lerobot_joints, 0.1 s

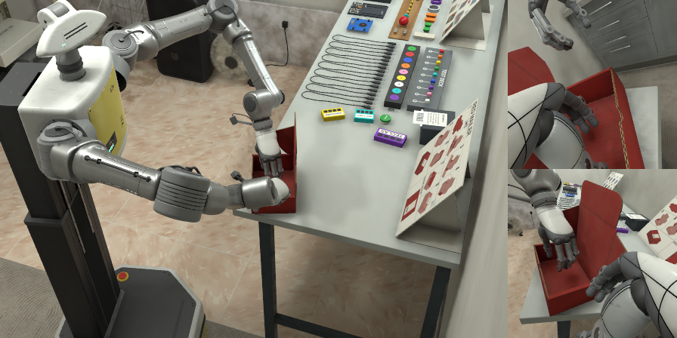R joints 93 50 -119 115 64 -4 58, 548 -22 959, -33 25 -91, 62 78 -1, 50, tips 13 18 134, 24 83 136, 7 84 136, -11 84 132. L joints 69 67 -100 102 -77 19 150, 527 190 881, -1 2 -100, -45 90 2, 50, tips 13 -18 134, 25 -84 135, 6 -83 135, -12 -84 132. Torso joints 788. Base. Camera 741 -1289 2240, -13 73 -67, 99 13 -4
{"right_j1.pos": 93.2, "right_j2.pos": 49.7, "right_j3.pos": -119.4, "right_j4.pos": 114.8, "right_j5.pos": 63.9, "right_j6.pos": -3.9, "right_j7.pos": 57.7, "right_grip.pos": 48, "right_thumb_x.pos": 13.2, "right_thumb_y.pos": 17.7, "right_thumb_z.pos": 134.3, "right_index_x.pos": 24.5, "right_index_y.pos": 83.3, "right_index_z.pos": 135.7, "right_middle_x.pos": 6.8, "right_middle_y.pos": 83.8, "right_middle_z.pos": 135.8, "right_ring_x.pos": -11.2, "right_ring_y.pos": 84.1, "right_ring_z.pos": 131.7, "left_j1.pos": 68.8, "left_j2.pos": 66.9, "left_j3.pos": -100.4, "left_j4.pos": 101.5, "left_j5.pos": -77.1, "left_j6.pos": 19.1, "left_j7.pos": 149.6, "left_grip.pos": 48, "left_thumb_x.pos": 13.2, "left_thumb_y.pos": -17.8, "left_thumb_z.pos": 134.1, "left_index_x.pos": 24.8, "left_index_y.pos": -83.7, "left_index_z.pos": 135.3, "left_middle_x.pos": 6.4, "left_middle_y.pos": -83.5, "left_middle_z.pos": 135.0, "left_ring_x.pos": -11.5, "left_ring_y.pos": -83.8, "left_ring_z.pos": 131.7, "t1.pos": 787.7, "forward.pos": 0.0, "left.pos": 0.0, "turn_left.pos": 0.0}

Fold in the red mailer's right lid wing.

{"right_j1.pos": 93.2, "right_j2.pos": 49.6, "right_j3.pos": -119.6, "right_j4.pos": 114.7, "right_j5.pos": 64.0, "right_j6.pos": -3.8, "right_j7.pos": 57.7, "right_grip.pos": 48, "right_thumb_x.pos": 13.2, "right_thumb_y.pos": 18.4, "right_thumb_z.pos": 133.5, "right_index_x.pos": 24.8, "right_index_y.pos": 83.0, "right_index_z.pos": 135.7, "right_middle_x.pos": 6.7, "right_middle_y.pos": 84.2, "right_middle_z.pos": 135.8, "right_ring_x.pos": -11.3, "right_ring_y.pos": 83.9, "right_ring_z.pos": 131.7, "left_j1.pos": 65.3, "left_j2.pos": 64.7, "left_j3.pos": -100.0, "left_j4.pos": 98.4, "left_j5.pos": -76.6, "left_j6.pos": 17.1, "left_j7.pos": 146.6, "left_grip.pos": 48, "left_thumb_x.pos": 13.6, "left_thumb_y.pos": -18.1, "left_thumb_z.pos": 133.8, "left_index_x.pos": 24.9, "left_index_y.pos": -84.4, "left_index_z.pos": 135.4, "left_middle_x.pos": 6.4, "left_middle_y.pos": -84.1, "left_middle_z.pos": 134.8, "left_ring_x.pos": -11.5, "left_ring_y.pos": -83.9, "left_ring_z.pos": 131.7, "t1.pos": 787.8, "forward.pos": -0.1, "left.pos": 0.0, "turn_left.pos": 0.0}
